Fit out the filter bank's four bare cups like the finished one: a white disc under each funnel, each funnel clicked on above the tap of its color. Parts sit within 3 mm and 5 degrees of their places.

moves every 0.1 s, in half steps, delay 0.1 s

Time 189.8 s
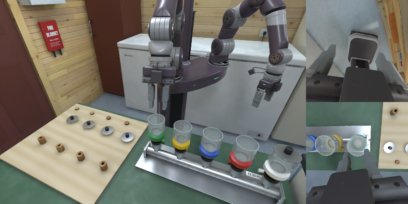C534 R498580359494596474404502529033e517491432 L635616419501600500415501447094e618502457

R388550561502536502500
R389554559502536502500
R391556559502534502500
R391558557502534504500
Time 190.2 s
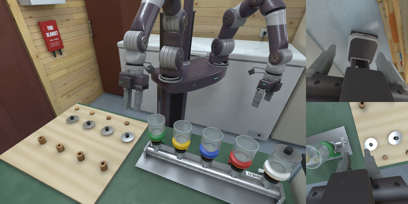C534 R477590370489597477413502549033e513492431 L635616419501600500415501447094e618502457

R391560557502534504500
R391560557502534502500
R393560557500534502500
R391560557500534504500
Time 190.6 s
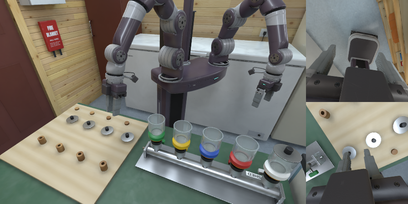C534 R454602381484597480427502569033e501497427 L635616419501600500415501447094e618502457

R391560557502536504500
R393556555502534502500
R401550552502532502500
R414542547500528504500
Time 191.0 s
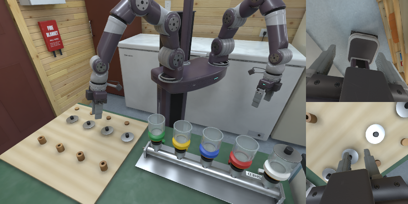C534 R429616394479597486448501586033e481508424 L634616419501600500415501447094e618502457

R437530535500520504500
R462516523500512502500
R483506513502506502500
hold
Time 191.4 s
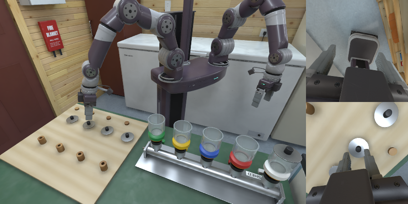C534 R420620398477597488457501590033e475512425 L634616419501600500415501447094e618502457

hold
hold
hold
hold
R502500500
